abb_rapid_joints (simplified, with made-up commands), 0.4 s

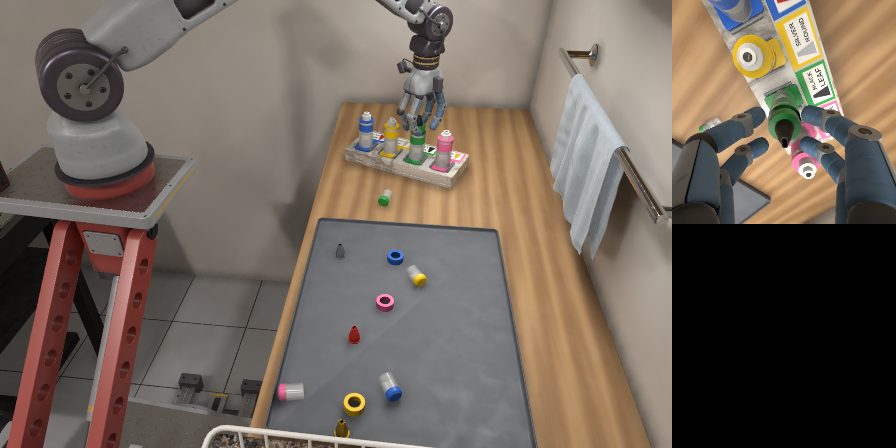R joints 51 60 66 0 53 -10, 633 -555 135, 1 0 -100, 75 -67 0, 35, tips 18 -26 146, 18 25 146, -18 25 146, -18 -25 146. Torso joints 562. Base. Camera -582 -596 739, 78 17 -60, 20 -98 -1
MoveAbsJ [51.0,60.4,66.1,0.5,53.4,-9.5], v10, fine, tool0;
g_MoveTo 35.2;
Set_thumb [18.4,-25.7,146.3];
Set_index [18.4,25.5,146.3];
Set_middle [-18.4,25.0,146.3];
Set_ring [-18.4,-25.0,146.3];
Set_torso [562.2];
Set_base [0.0,0.0,0.0];

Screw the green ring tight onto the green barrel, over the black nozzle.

MoveAbsJ [50.8,61.3,64.0,0.4,55.0,-64.6], v30, fine, tool0;
Set_thumb [18.4,-26.4,146.7];
Set_index [18.4,26.0,146.4];
Set_middle [-18.4,25.1,146.2];
Set_ring [-18.4,-25.0,146.2];
Set_base [0.1,0.0,0.0];
